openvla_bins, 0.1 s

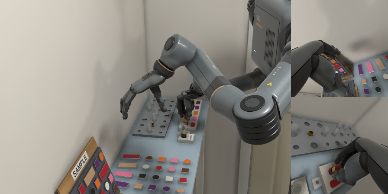R 167 77 1654, 4 91 41, -46 -35 82, 16, tips 17 31 123, 25 63 124, 6 63 124, -13 40 64. L -3 39 1222, 4 91 42, 100 -6 4, 96, tips 17 13 122, 29 -106 123, 6 -107 125, -18 -107 121. Base. Camera 821, -4 -91 -42

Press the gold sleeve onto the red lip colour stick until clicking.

128 128 128 128 128 128 42 128 129 128 128 127 128 128 127 128 128 128 129 128 128 128 128 128 128 255 128 128 128 128 128 128 128 128 128 128 128 128 128 128 128
